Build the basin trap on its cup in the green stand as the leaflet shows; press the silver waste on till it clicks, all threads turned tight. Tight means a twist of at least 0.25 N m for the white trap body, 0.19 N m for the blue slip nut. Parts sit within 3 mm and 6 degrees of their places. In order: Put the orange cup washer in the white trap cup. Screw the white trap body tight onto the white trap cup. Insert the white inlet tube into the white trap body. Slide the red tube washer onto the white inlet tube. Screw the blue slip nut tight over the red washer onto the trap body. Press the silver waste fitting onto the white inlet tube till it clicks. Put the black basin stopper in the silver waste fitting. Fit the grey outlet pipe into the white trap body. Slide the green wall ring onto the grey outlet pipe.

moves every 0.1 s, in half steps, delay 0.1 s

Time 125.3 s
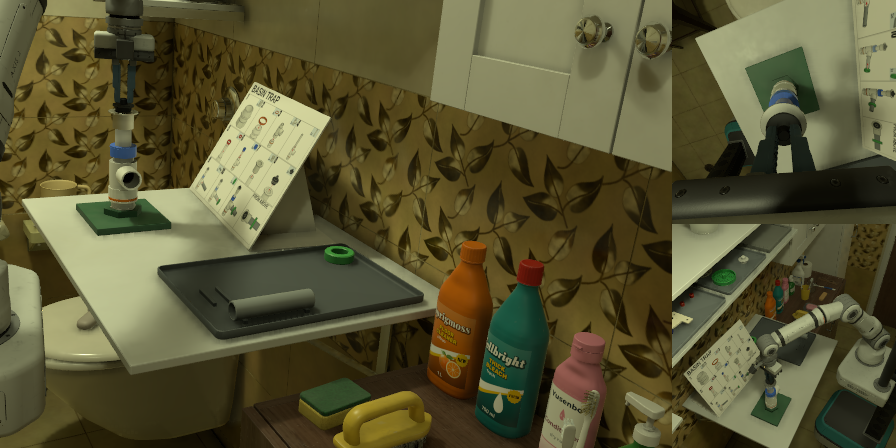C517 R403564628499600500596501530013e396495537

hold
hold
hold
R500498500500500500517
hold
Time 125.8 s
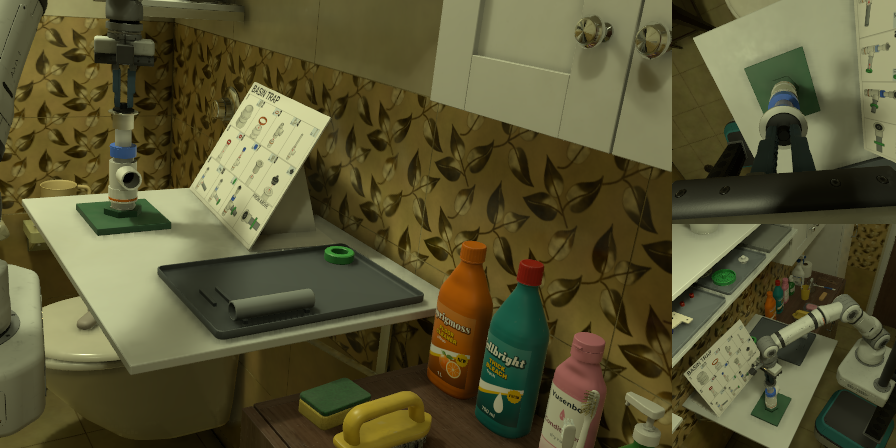C517 R403565628499600500596501530013e396495537

hold
hold
hold
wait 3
R503478497
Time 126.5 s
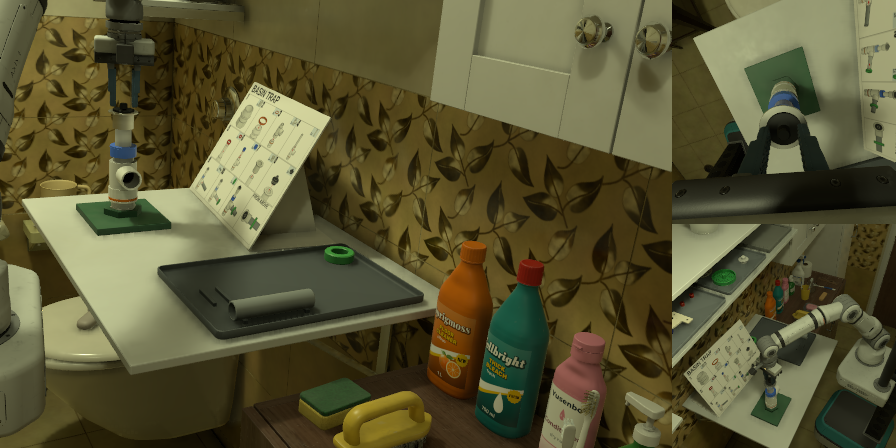C517 R403565628500600500596501530030e396495537

R507458492500500500520
R526456468500506500500
R548470445500514500500
R560496430500524500500
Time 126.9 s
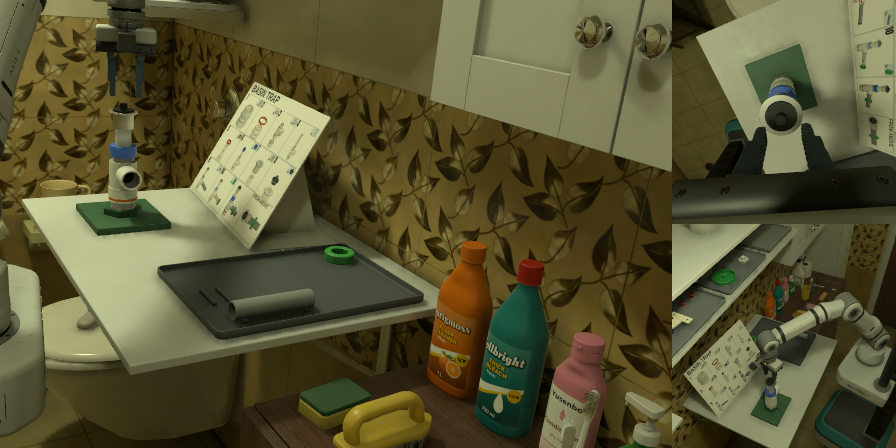C517 R407557623500600500596501526047e398490530

R564520427500534500500
R564536427500536500500
R564538427500532500500
R564538425499528498500
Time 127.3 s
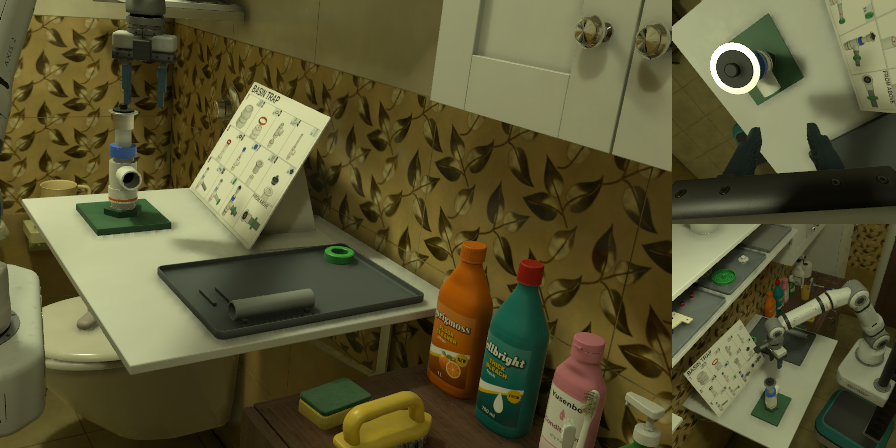C517 R420562607499600501600501503050e402483518

R564538427499528498500
R562540427500528500500
R564540427500528500500
R564538427498528499500
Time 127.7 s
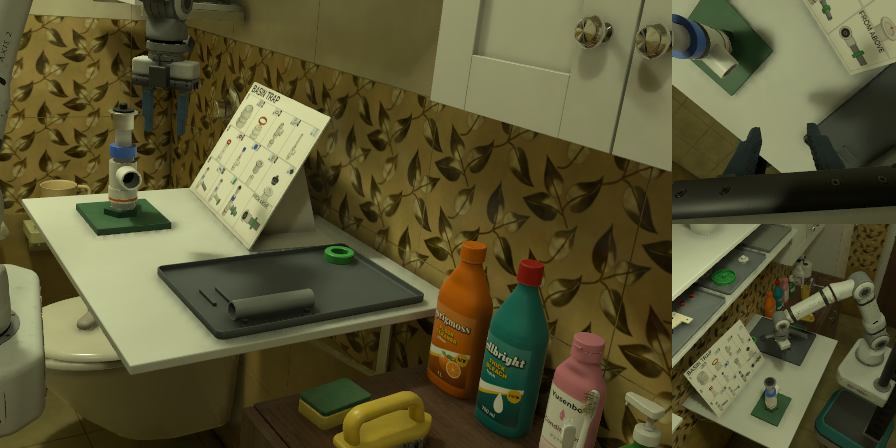C517 R434571591499600501598501482050e405480509

R562538427498528499500
R562538427500528500500
R564540425500528500500
R564540427498526499500
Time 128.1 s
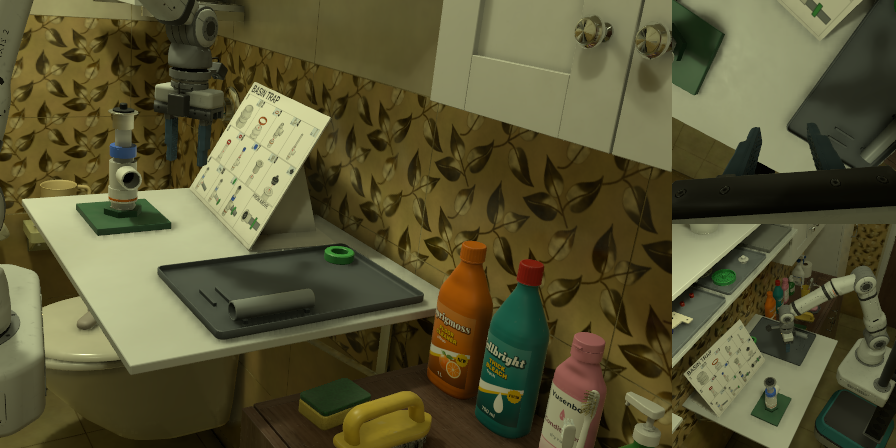C517 R447580575499600501592501461050e409478503

R564540427498528499500
R564538427499528498500
R562538427499528498500
R562540427500528500500
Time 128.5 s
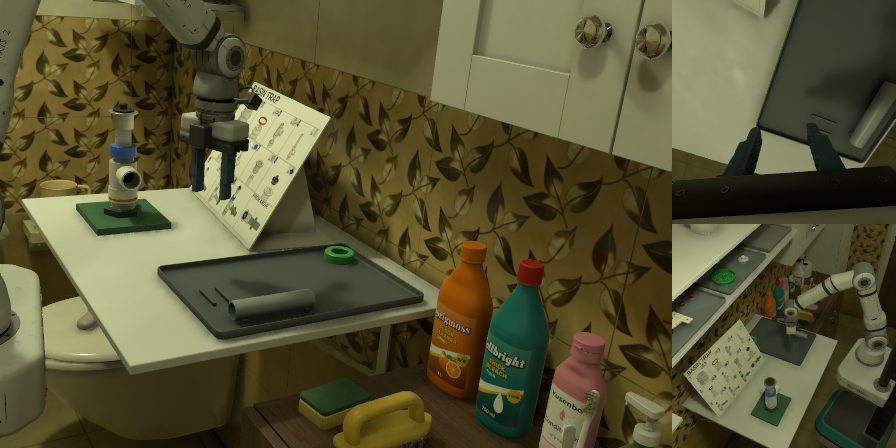C517 R461589559500600500582500443050e414478499

R564540427500528500500
R564540427498528499500
R561540428498528499500
R560538430501526498500
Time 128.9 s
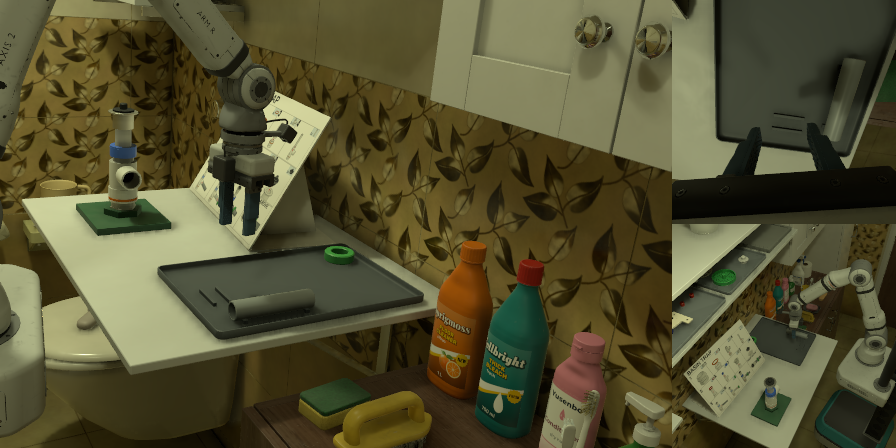C517 R475598543499600500568501426050e422480497

R559536434501524498500
R546528445498520499500
R532520464498514499500
R516510482499508498500
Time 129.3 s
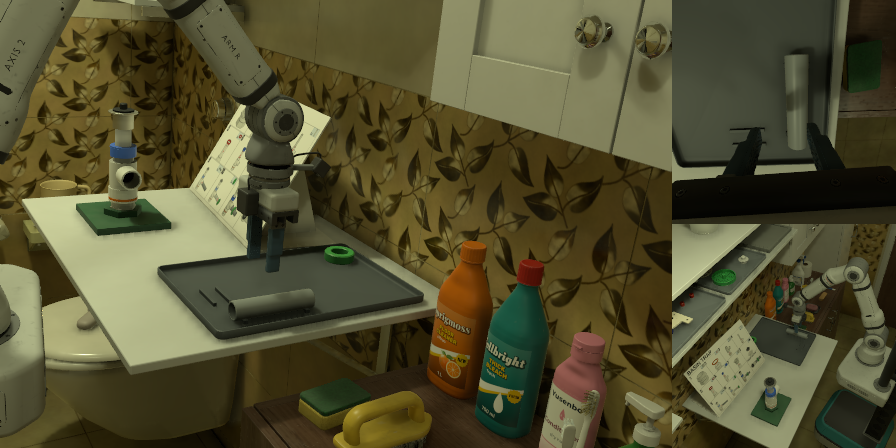C517 R486605530499600500554501416050e430482495

hold
hold
hold
R502522501
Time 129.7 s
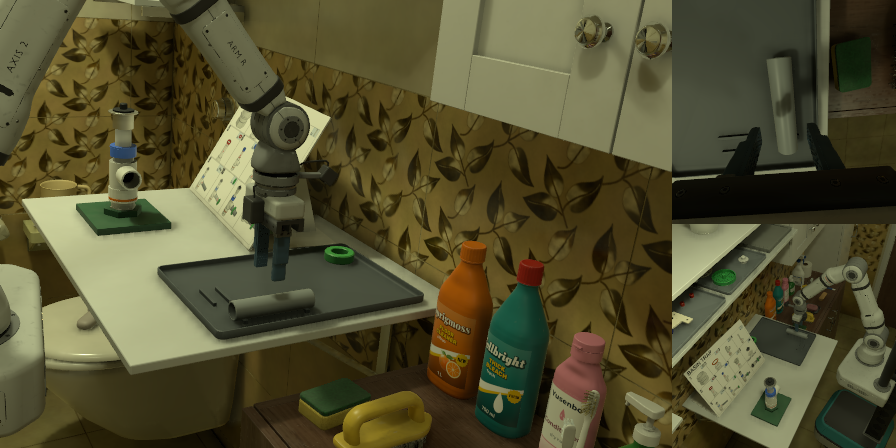C517 R487605528500600500552500415050e430482495

R502546501
R502558501
R500554500
R498548499
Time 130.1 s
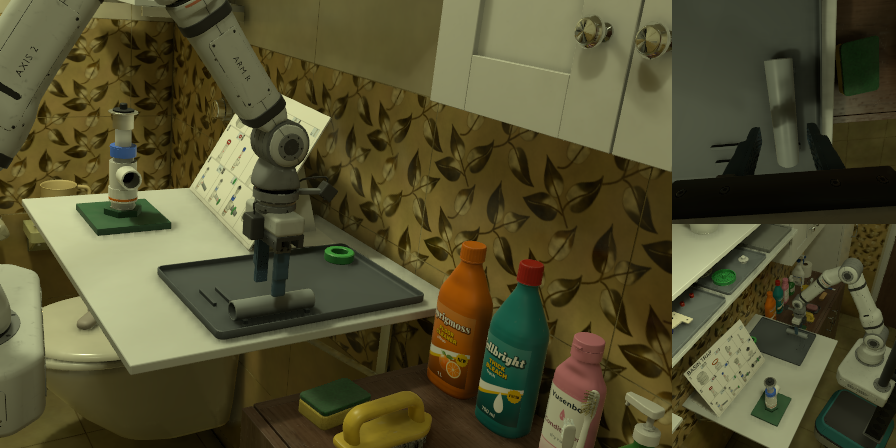C517 R488615529500600500553500415050e437487499

R500540500
R500522500
R500506500
hold
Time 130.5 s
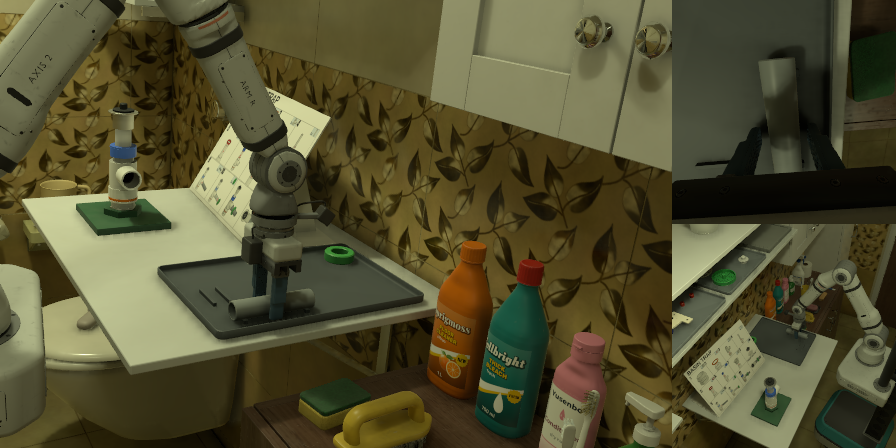C517 R488622529500600500553500415050e440489501

hold
R500500500500500500470
hold
hold
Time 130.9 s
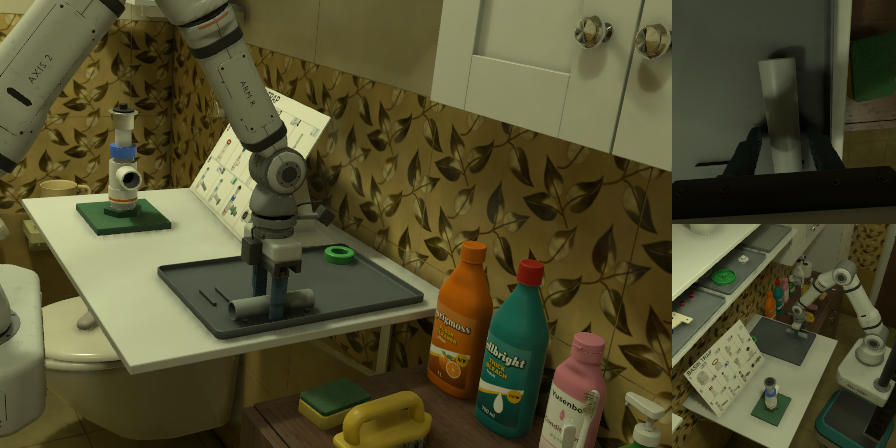C517 R487622529500600500553500415048e440489501

hold
hold
hold
R499496502
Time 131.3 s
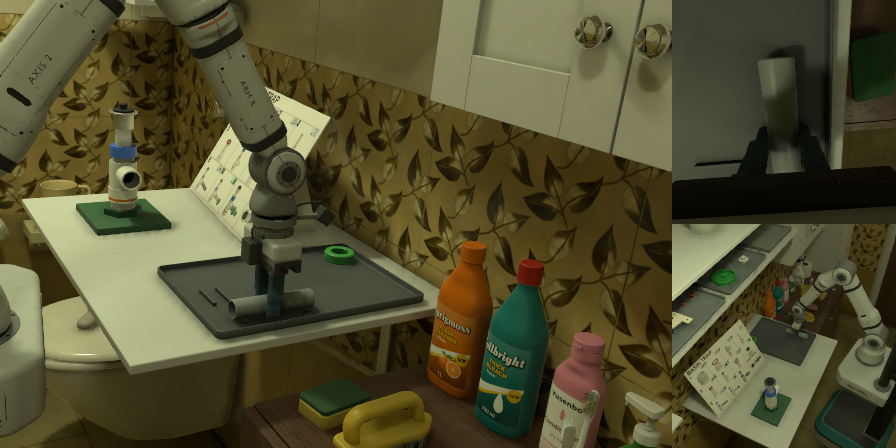C517 R488622529500600500553500415031e440489501

R497478503
R491458510500498500500
R471450527500492500500
R453454544500482500500
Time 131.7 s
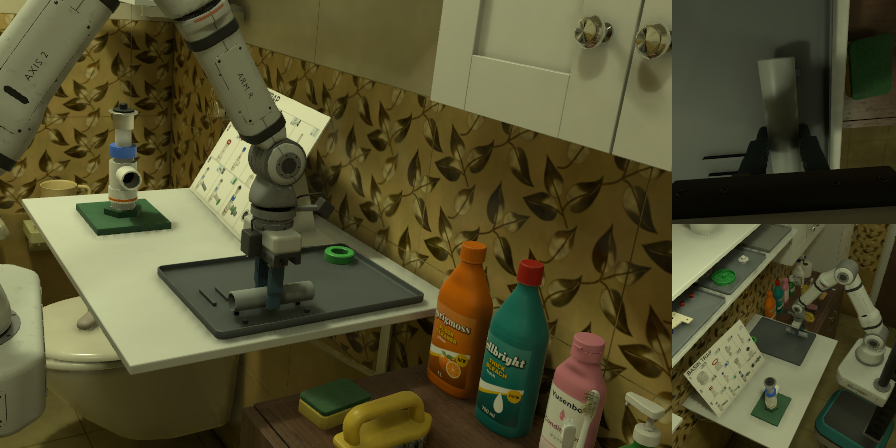C517 R486616530500600500554500416031e434486500

R441466558499462502500
R435476562501442502500
R432484567502440501500
R427486570500446500500
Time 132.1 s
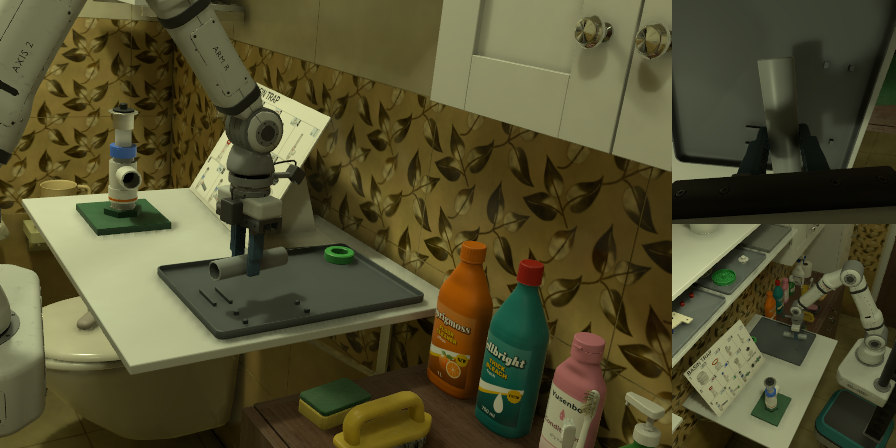C517 R473609543500600500578500437031e425482503

R424486573500450500500
R426486574501450502500
R426486572501450502500
R426486572502450501500
